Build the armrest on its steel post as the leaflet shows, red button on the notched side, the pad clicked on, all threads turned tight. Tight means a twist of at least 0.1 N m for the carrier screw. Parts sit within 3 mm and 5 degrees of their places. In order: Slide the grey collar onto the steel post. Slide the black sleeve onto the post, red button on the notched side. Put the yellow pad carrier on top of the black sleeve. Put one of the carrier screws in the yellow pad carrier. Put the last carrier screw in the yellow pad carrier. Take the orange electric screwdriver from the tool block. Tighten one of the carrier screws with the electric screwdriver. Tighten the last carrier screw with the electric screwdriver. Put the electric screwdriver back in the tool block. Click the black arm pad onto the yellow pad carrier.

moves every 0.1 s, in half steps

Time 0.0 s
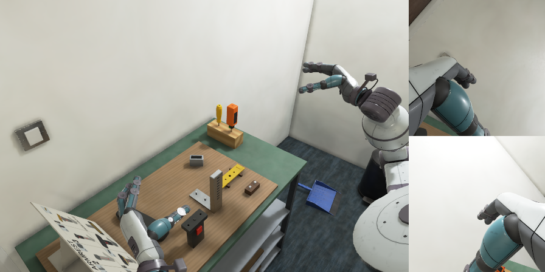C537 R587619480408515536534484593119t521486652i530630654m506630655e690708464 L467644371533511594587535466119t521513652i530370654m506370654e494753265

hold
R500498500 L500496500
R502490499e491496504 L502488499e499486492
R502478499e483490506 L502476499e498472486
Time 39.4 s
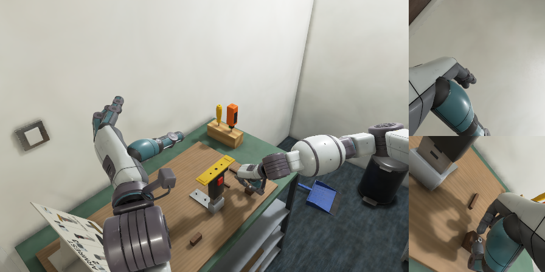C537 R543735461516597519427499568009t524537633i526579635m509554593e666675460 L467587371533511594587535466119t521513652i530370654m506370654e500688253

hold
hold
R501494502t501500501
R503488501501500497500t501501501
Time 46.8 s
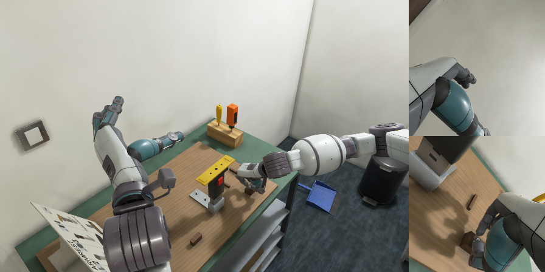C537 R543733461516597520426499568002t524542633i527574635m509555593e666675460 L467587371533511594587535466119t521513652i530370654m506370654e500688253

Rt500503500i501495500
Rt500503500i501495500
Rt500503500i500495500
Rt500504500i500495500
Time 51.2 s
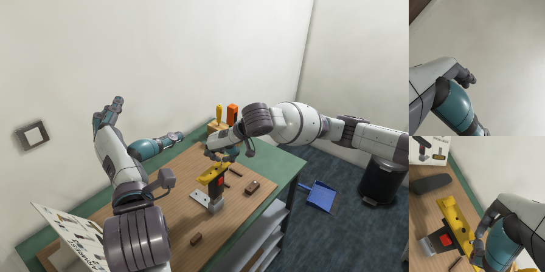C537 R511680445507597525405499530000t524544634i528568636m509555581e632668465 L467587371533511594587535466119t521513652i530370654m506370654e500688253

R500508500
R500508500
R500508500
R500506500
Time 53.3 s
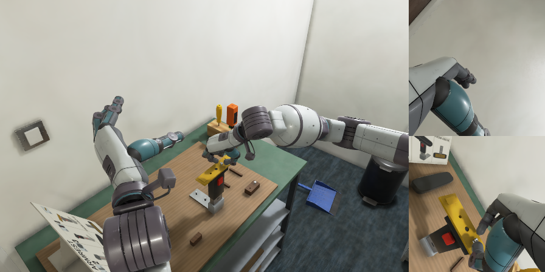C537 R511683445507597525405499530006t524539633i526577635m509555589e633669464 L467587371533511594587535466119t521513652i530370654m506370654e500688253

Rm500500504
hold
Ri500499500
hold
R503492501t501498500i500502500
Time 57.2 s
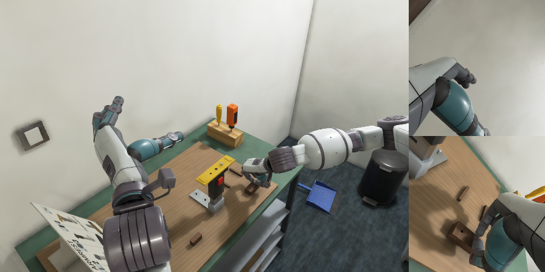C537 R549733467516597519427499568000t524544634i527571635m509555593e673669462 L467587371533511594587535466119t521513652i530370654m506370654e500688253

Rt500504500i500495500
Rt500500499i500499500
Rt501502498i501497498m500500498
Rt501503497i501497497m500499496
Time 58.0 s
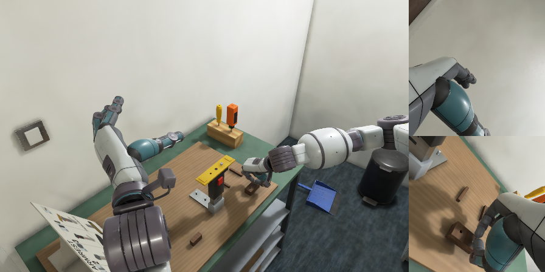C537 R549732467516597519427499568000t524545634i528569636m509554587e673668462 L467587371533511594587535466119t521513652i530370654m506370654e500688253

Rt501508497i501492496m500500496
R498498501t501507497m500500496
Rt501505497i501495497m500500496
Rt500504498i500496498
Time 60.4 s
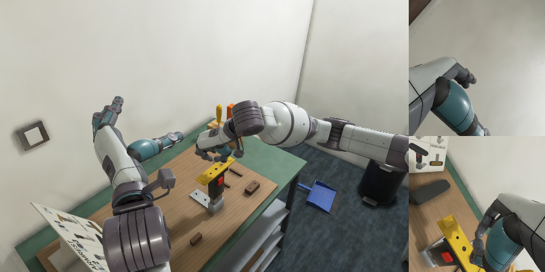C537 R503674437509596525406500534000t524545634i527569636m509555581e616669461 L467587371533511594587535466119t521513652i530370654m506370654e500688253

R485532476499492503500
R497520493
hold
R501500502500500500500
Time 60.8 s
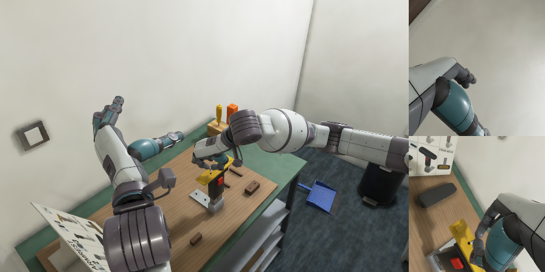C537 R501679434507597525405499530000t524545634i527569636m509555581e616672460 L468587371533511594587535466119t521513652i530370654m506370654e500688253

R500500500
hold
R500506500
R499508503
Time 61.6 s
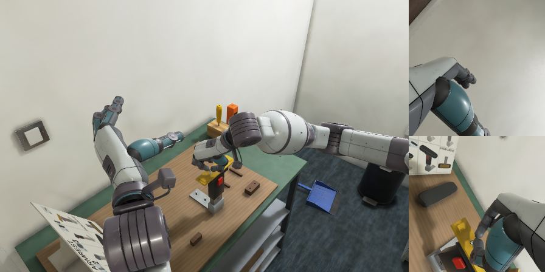C537 R501681434507597525405499530000t524545634i527569636m509555581e617672460 L467587371533511594587535466119t521513652i530370654m506370654e500688253

R500508500e503496503
R500506500
R500506500
R500506500
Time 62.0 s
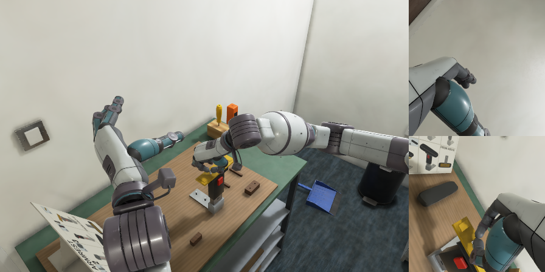C537 R501682434507597525405499530000t524545634i527569636m509555581e617672460 L467587371533511594587535466119t521513652i530370654m506370654e500688253

hold
hold
Rt500503499
Rt500501499i500498499
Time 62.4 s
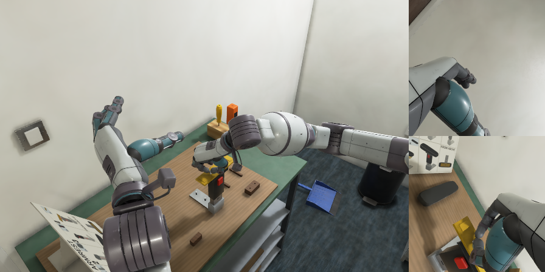C537 R501683434507597525405499530000t524545634i527569636m509555581e618672460 L467587371533511594587535466119t521513652i530370654m506370654e500688253

Rt500499500i500501500
hold
Rt500499500i500502500
Rt500497500i499504500m500499503
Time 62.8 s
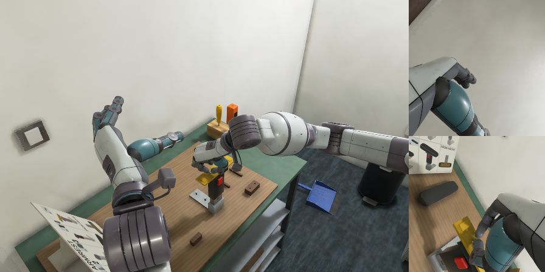C537 R501683434507597525405499530000t524544634i527570636m509555581e618672460 L467587371533511594587535466119t521513652i530370654m506370654e500688253

Rt500494500i499507500m500499507
Rt500496500m500499509
Rm500500507
Rt500500499i500501499m500500505
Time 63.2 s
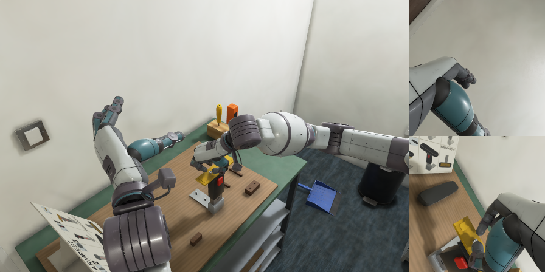C537 R501683434507597525405499530005t524539634i526576636m509554589e618672460 L467587371533511594587535466119t521513652i530370654m506370654e500688253

hold
hold
hold
R500478500i500501500
R500454500t501498500i500502500
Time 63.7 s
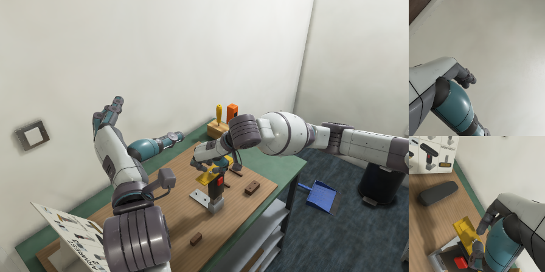C537 R501682434507597525405499530005t524539633i526577635m509554592e617672460 L467587371533511594587535466119t521513652i530370654m506370654e500688253

R500444500
R501454497t500499500
R500470500
hold
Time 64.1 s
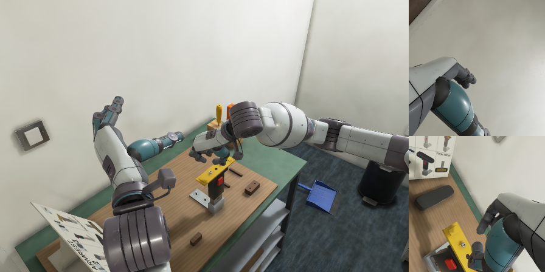C537 R501672434507596525405499530008t524538633i526578635m509554592e614668461 L467587371533511594587535466119t521513652i530370654m506370654e500688253

hold
hold
Ri500501501
Rt500496505i499506507m499501505
Rt500482516i499521517m498505525
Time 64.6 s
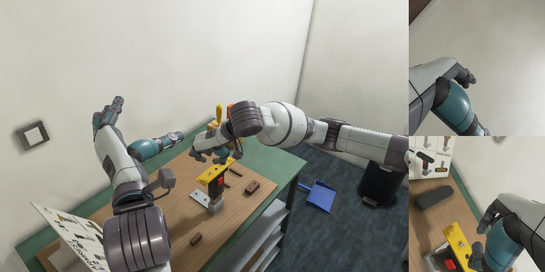C537 R501672434507597525405499530009t524537634i526580637m509554593e613668461 L467587371533511594587535466119t521513652i530370654m506370654e500688253

Rt502464520i501539518m497531551
Rt501458514i503539511m498558554
Rt499466504m499569535
Rt496482498i503512498m499542513
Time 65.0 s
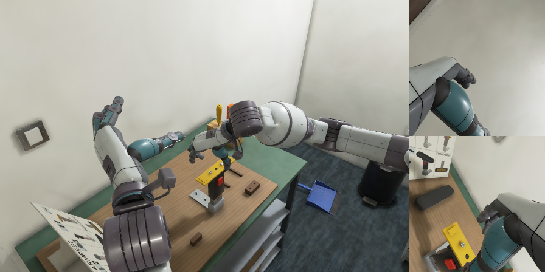C537 R501672434507597525405499530101t525494654i528624655m506606654e613668461 L467587371533511594587535466119t521513652i530370654m506370654e500688253

Rt497492498i502505498m500524500
Rt498497499m500509499
hold
hold
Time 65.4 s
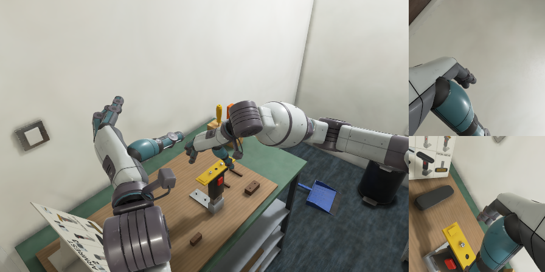C537 R501672434507597525405499530119t521486652i529624655m506630654e613668461 L467587371533511594587535466119t521513652i530370654m506370654e500688253

hold
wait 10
R506500517498508505500t500507501i500502499m500498500
R513500540497518512500t500510501i500499499m500494500
R525502570496530520500t500512501i500496499m500491500
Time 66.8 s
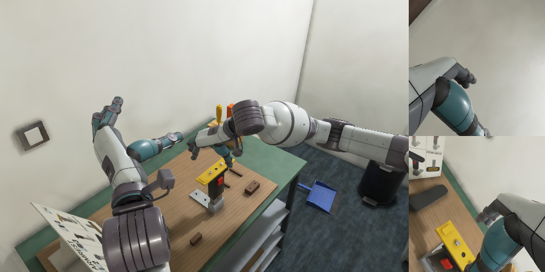C537 R503672439503597523408494539109t522494653i529620656m506626654e617669462 L467587371533511594587535466119t521513652i530370654m506370654e500688253

R532502591494540527500t500511500i501495498m500490500
R537502606492546532500t500511500i501496498m500489500e589506513
R539502612491550535500t500511500i500495499m500489500e590504510
R538502614491552535500i500493500m500489500e581508505
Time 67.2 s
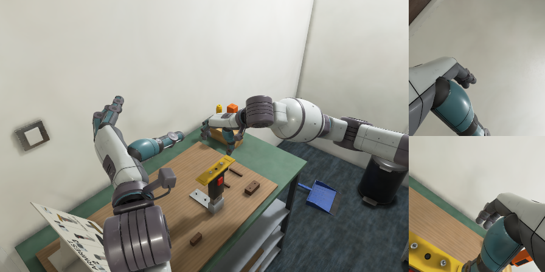C537 R510672461488598518430479568086t522507653i530615654m506613654e634670464 L468587371533511594587535466119t521513652i530370654m506370654e500688253

R537504613491552535500t500507500i500490500m500489500e571512497
R538504614491552535500t500505500i500489500m500495500e563514494
R539504616493554534500t500504500i500495500m500495500e553514492
R539510616493554534500t500503500i500495500m500496500e541520488
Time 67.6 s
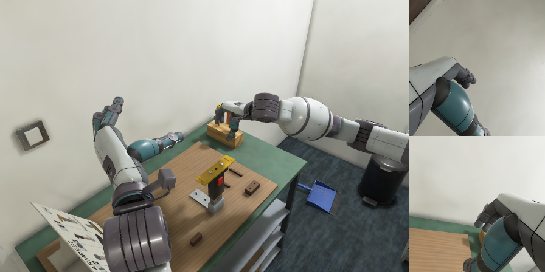C537 R517672486470594519467471590071t522513653i530604654m506604654e648673463 L467587371533511594587535466119t521513652i530370654m506370654e500688252

R536508615493554534500t500503500i500498500m500498500e529524487
R536512615493552534500t499500500m500499500e518528486
R534514614493552534500t500501500i500498500m500499500e505532482
R534512614493554534500t500506500i500496500m500497500e491532480
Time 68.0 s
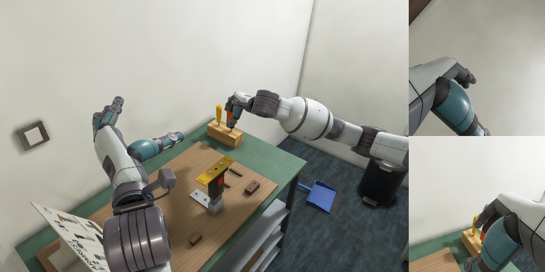C537 R524674510456586527510475596067t521515653i530601654m506602654e653678460 L467587371533511594587535466119t521513652i530370654m506370654e500688253

R531514613491554535500t500501500i500499500m500499500e478534479
R530516611491554535500t500499500e468534482
R529518610493554534500e459530481
R526512602494550531500i500501500e453522484
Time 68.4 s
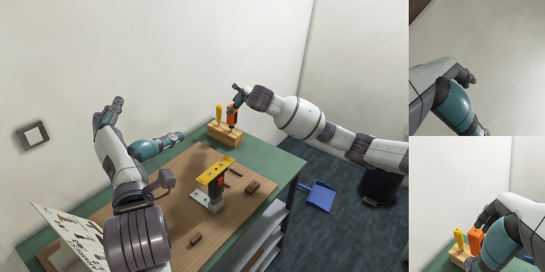C537 R531676535448576540550489586065t521515653i530601654m506601654e647685456 L467587371533511594587535466119t521513652i530370654m506370654e500688253

R523510591494544527500e450516487
R517512567496534520500e459510492
R509508544497522512500
R503500523501512506500
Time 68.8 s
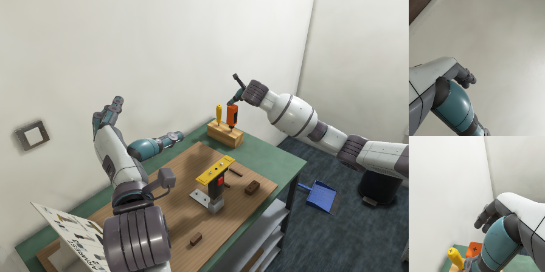C537 R535677548448570548568500574066t521515653i530601654m506601654e639687455 L467587371533511594587535466119t521513652i530370654m506370654e500687253

hold
hold
R499500498500500500500
R499504498t500502500i500498500m500498500
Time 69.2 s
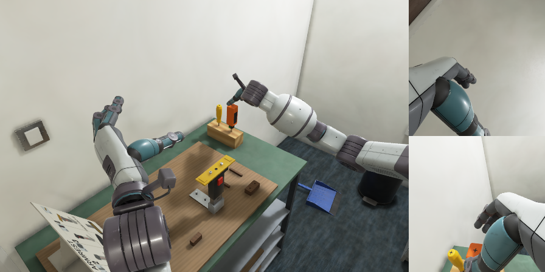C537 R535677548448570549568500573066t521515653i530601654m506601654e638687454 L467587371533511594587535466119t521513652i530370654m506370654e500688253

R500522500t500505500i500495500m500495500
R503542501
R503560501t500505500i500496500m500495500
R499562503t500507500i500495500m500498500
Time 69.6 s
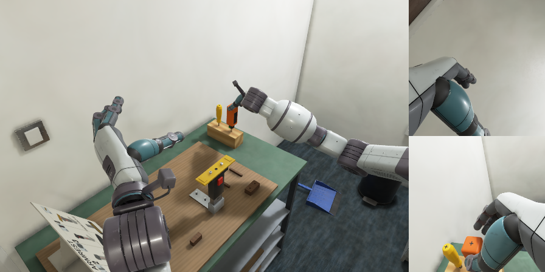C537 R535685549448570549568500573056t522519653i530596654m506596654e640690452 L467587371533511594587535466119t521513652i530370654m506370654e500688253

R495554504t500499500i500499500e500512491
R492542506499502498500t500502500i500498500m500499500e496506495
R491532509t500499500i500501500
R488528508
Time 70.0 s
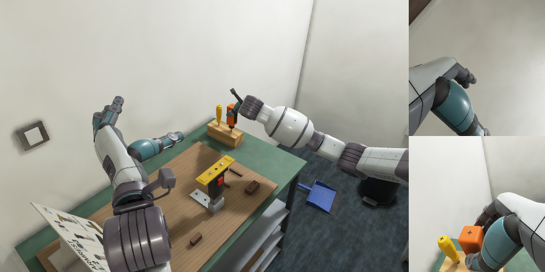C537 R533696550449571549569500572052t522522653i530594655m506595654e639692451 L467587371533511594587535466119t521513652i530370654m506370654e500688253

R494516505
R499504503
hold
Rt500501500i500498500m500498500
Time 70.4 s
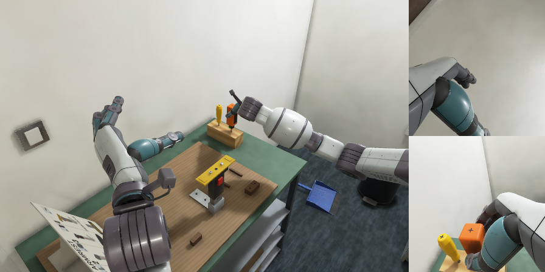C537 R533697551449571549569500572052t522522653i530595655m506594654e638692450 L467587371533511594587535466119t521513652i530370654m506370654e500688253

Rt500505500i500495500m500495500
Rt500508500i500492500m500492500
Rt500511500i500490500m500490500
Rt500510500i500489500m500489500
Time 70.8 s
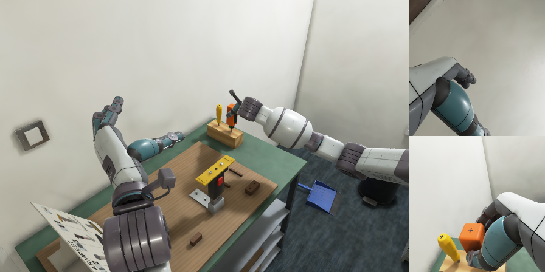C537 R533697551449571549569500572038t522528654i530587655m506587655e638692450 L467587371533511594587535466119t521513652i530370654m506370654e500688253

Rt500504499i500498499m500499499
Rt501518495i500491497m500497497
Rt503532490i500484494m500493496
Rt503533489i500480494m500490496
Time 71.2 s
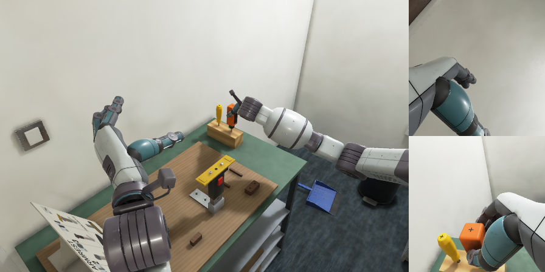C537 R533697551449571549569500572036t522530653i530586654m506587654e638692450 L467587371533511594587535466119t521513652i530370654m506370654e500688253

Rt503533490i499477494m500487497
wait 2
Ri500478493m501488496
R500496500
R500474500
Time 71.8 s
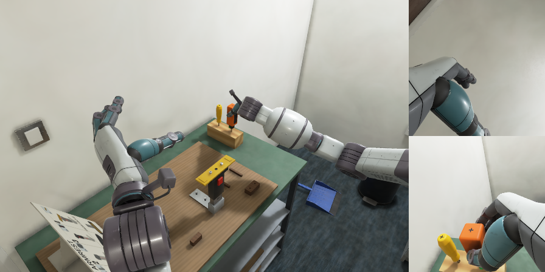C537 R533697551449571549569500572036t521530653i530585654m506586655e638692450 L467587371533511594587535466119t521513652i530370654m506370654e500688253

R500444500
R499414498e492472521
R499402492500498500500e491466524
R491406469500490500500e499474518
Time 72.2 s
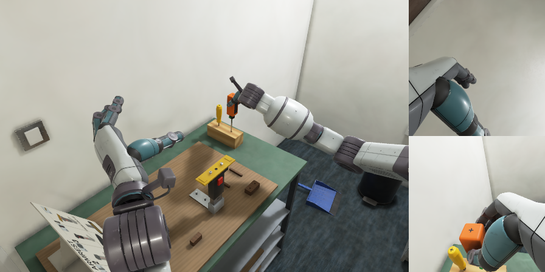C537 R532679550448570548568500573036t521530653i530585654m506586654e636688454 L467587371533511594587535466119t521513652i530370654m506370654e500688253

R480420441500482500500e507486510
R473440416500476500500e515498504
R467446401500470500500e515502500
R463452392500468500500e513502499
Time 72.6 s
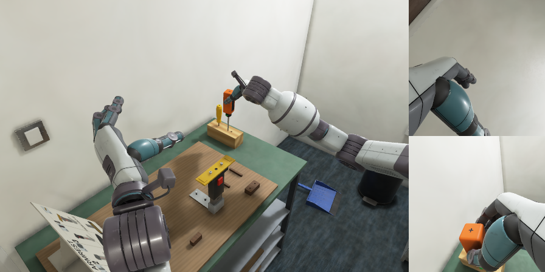C537 R526666531440571539553499584036t521530653i530585654m506586654e638686455 L467587371533511594587535466119t521513652i530370654m506370654e500688253

R464450391498468501500e509500500
R464452391498466501500e503500501
R463452392500466500500e496498500
R463452392500466500500e487496501
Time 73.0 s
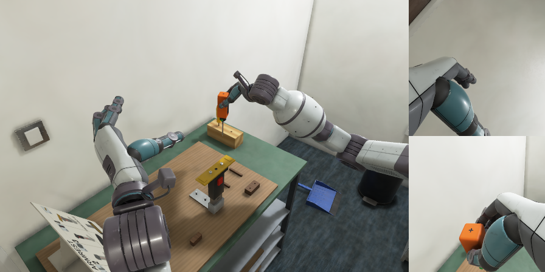C537 R518656508433571524533499594036t521530653i530585654m506586654e639686455 L467587371533511594587535466119t521513652i530370654m506370654e500688253

R463450392498466501500e481494502
R463452392498466501500e477494503
R464452391500464500500e475492502
R466454390499462498500e474494501
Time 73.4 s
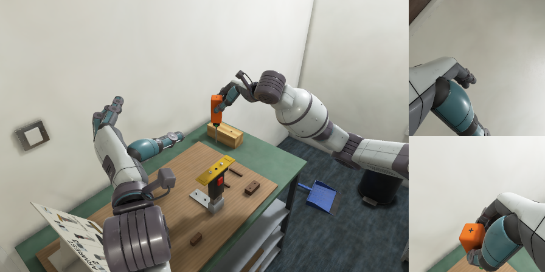C537 R510647484430571507509498600036t521530653i530585654m506586654e634685456 L467587371533511594587535466119t521513652i530370654m506370654e500688253

R470456389498460501500e472492501
R474456387498456501500e477492502
R478460387500454500500e477494502
R483458387500450500500e477492502
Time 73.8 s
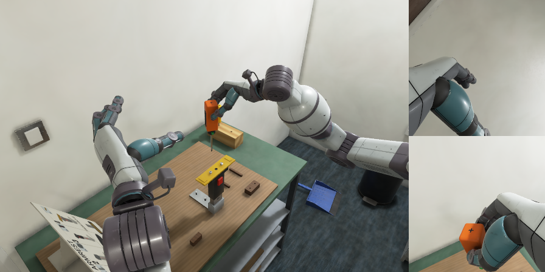C537 R505638460431571486478498598036t521530653i530585654m506586654e629683456 L467587371533511594587535466119t521513652i530370654m506370654e500687253

R486466386497448499500e476496500
R489466391498448501500e476494500
R491470401498452501500
R492494429498464501500
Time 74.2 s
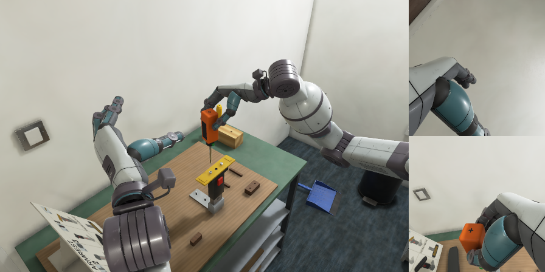C537 R503632437441572464446498584036t521530653i530585654m506586654e623681456 L467587371533511594587535466119t521513652i530370654m506370654e500688253

R495510459498478501500
R498514481
Rt505534489
hold
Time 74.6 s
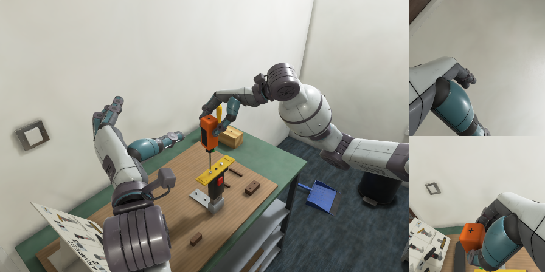C537 R503635434443572460441498581036t521530653i530585654m506586654e623683455 L467587371533511594587535466119t521513652i530370654m506370654e500688253

hold
R501504502
R502508504
R502508504
